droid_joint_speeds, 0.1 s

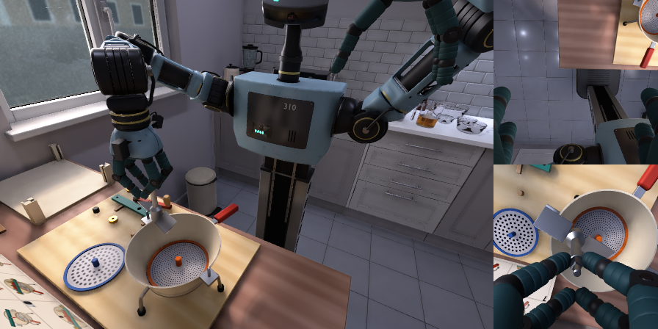R joints 123 32 -110 89 -63 90 125, 492 -139 1135, -1 -1 -100, -29 96 -1, 7, tips 19 -11 131, 19 13 131, -19 6 129, -19 -7 129. L joints -6 147 46 84 -30 114 -54, 344 226 1382, 0 0 -100, 0 -100 0, 112, tips 19 66 131, 19 -66 131, -19 -66 131, -19 66 131. Torso joints 732. Base. Camera 751 203 1422, -78 -36 -51, -44 90 4

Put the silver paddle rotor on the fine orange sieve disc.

[-0.35, -0.36, -0.17, -0.13, -0.15, -0.43, 0.19, 1.00, 0.000, -0.013, 0.002, 0.000, 0.000, 0.000, 0.000, 0.000, 0.000, 0.000, 0.000, 0.000, 0.01, 0.00, 0.00, 0.02, 0.00, -0.01, 0.01, 0.00, 0.000, 0.000, 0.000, 0.000, 0.000, 0.000, 0.000, 0.000, 0.000, 0.000, 0.000, 0.000, 0.003, 0.000, 0.000, 0.00]
